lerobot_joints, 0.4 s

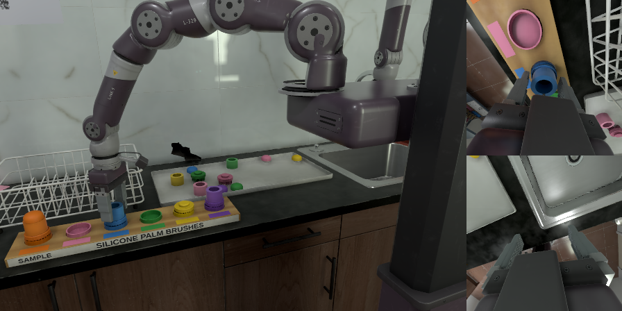R joints 12 8 52 114 -6 -1 6, 327 -244 200, 13 -3 -99, -21 -98 0, 94. L joints 59 72 15 62 0 30 0, 309 600 63, 0 0 -100, 86 -51 0, 60. Torso joints 916. Base. Camera -492 553 451, 89 -32 -31, -34 -94 -2
{"right_j1.pos": 12.1, "right_j2.pos": 8.2, "right_j3.pos": 51.5, "right_j4.pos": 113.6, "right_j5.pos": -5.6, "right_j6.pos": -0.7, "right_j7.pos": 5.6, "right_grip.pos": 100, "left_j1.pos": 59.0, "left_j2.pos": 71.6, "left_j3.pos": 15.4, "left_j4.pos": 62.4, "left_j5.pos": 0.5, "left_j6.pos": 30.4, "left_j7.pos": -0.3, "left_grip.pos": 63, "t1.pos": 916.2, "forward.pos": 0.0, "left.pos": 0.0, "turn_left.pos": 0.0}

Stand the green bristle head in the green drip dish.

{"right_j1.pos": 12.2, "right_j2.pos": 8.4, "right_j3.pos": 51.5, "right_j4.pos": 113.6, "right_j5.pos": -5.7, "right_j6.pos": -0.9, "right_j7.pos": 5.6, "right_grip.pos": 100, "left_j1.pos": 59.0, "left_j2.pos": 68.4, "left_j3.pos": 16.0, "left_j4.pos": 64.8, "left_j5.pos": 0.4, "left_j6.pos": 30.4, "left_j7.pos": -0.3, "left_grip.pos": 63, "t1.pos": 916.8, "forward.pos": 0.0, "left.pos": 0.0, "turn_left.pos": 0.0}
